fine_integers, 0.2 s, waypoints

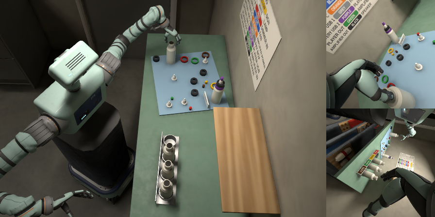R 405 -376 247, 84 9 -53, -10 99 0, 81, tips 13 -10 103, 18 89 104, 3 90 105. L 201 641 206, 0 0 -100, -96 -26 0, 52, tips 13 -6 105, 20 -71 105, 5 -72 105. Base. Camera 791 -420 1306, -29 47 -83, 85 53 0
40538,-37625,24727,-1124,21259,608,8060,1272,-1041,10329,1776,8905,10425,342,8967,10526,20095,64090,20640,-24965,19050,-59,5240,1264,-645,10450,2014,-7118,10546,539,-7173,10533,0,0,0

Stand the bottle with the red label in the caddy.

40546,-37649,24742,-1120,21263,612,8060,1258,-1031,10331,1785,8896,10429,337,8961,10529,18670,65962,20753,-26195,17293,-2,5195,1314,-680,10442,2013,-7128,10547,538,-7182,10535,2,-2,-2
